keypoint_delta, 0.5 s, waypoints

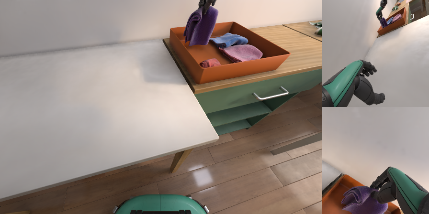R 165 131 591, -8 93 37, -21 -38 90, 5, tips 9 32 125, 22 50 125, 3 53 128, -13 50 123, -28 49 109. L -470 157 171, 9 99 12, -56 15 -82, 66, tips 15 -6 124, 21 -88 125, 4 -88 125, -12 -88 121, -27 -88 110. Base. Head 0 32. Camera 1088, 0 80 59, 100 0 0

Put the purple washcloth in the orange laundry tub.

R500513500499498505501502497t511542481i497480490m502483491r501497499l500501500 L500499499503499502496501496t500500500i500500500m500500500l499499500 B500500500
